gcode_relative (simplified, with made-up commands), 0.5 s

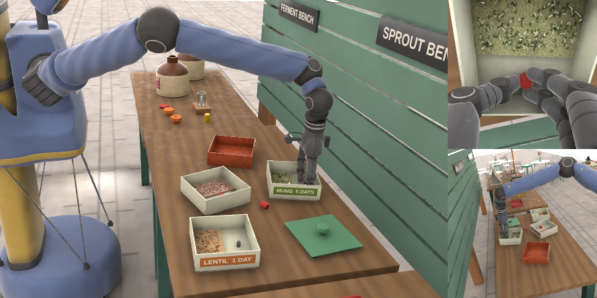R 853 -711 38, 2 8 -100, 26 96 8, 4, tips 0 -14 175, 15 15 178, -15 11 177. Base. Camera 290 -1808 706, 23 87 -43, 97 -24 4

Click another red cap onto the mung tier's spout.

G91 G1 X-0.2 Y-0.2 Z-0.7 A0.0 B0.0 C0.0 S26.1
M100 (thumb) 0.0 -15.1 3.0
M100 (index) 0.0 13.7 1.5
M100 (middle) 0.0 17.1 1.9
